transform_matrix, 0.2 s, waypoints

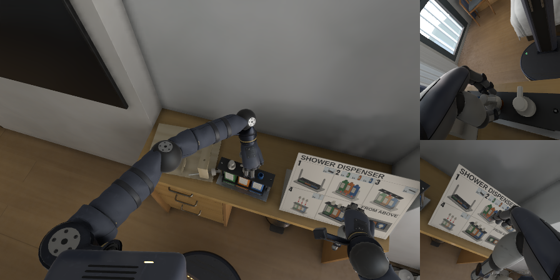R 428 -349 1143, 0 0 -100, 100 0 0, 96, tips 15 -12 123, 21 106 124, 4 106 125, -13 107 122, -28 104 102. L 548 -18 989, 0 0 -100, 80 60 0, 23, tips 15 -26 124, 23 -63 124, 6 -65 124, -10 -43 56, -22 -42 51. Base. Camera 157 -108 1995, 40 24 -89, 42 -90 -6
right matrix: 0.000 1.000 0.001 0.428 1.000 0.000 -0.001 -0.349 -0.001 0.001 -1.000 1.143; gripper: 0.096; thumb: 0.015 -0.012 0.123; index: 0.021 0.106 0.124; middle: 0.004 0.106 0.125; ring: -0.013 0.107 0.122; little: -0.028 0.104 0.102
left matrix: -0.596 0.803 0.003 0.548 0.803 0.596 -0.003 -0.018 -0.004 0.000 -1.000 0.989; gripper: 0.023; thumb: 0.015 -0.026 0.124; index: 0.023 -0.063 0.124; middle: 0.006 -0.065 0.124; ring: -0.010 -0.043 0.056; little: -0.022 -0.042 0.051
base: 0.000 0.000 0.000

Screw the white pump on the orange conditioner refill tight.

right matrix: 0.000 1.000 0.000 0.430 1.000 0.000 0.000 -0.350 0.000 0.000 -1.000 1.143
left matrix: -0.594 0.804 -0.001 0.548 0.804 0.594 0.000 -0.020 0.001 -0.001 -1.000 0.988; gripper: 0.008; thumb: 0.014 -0.037 0.122; index: 0.023 -0.060 0.124; middle: 0.006 -0.060 0.123; little: -0.021 -0.041 0.052
base: 0.000 0.000 -0.001
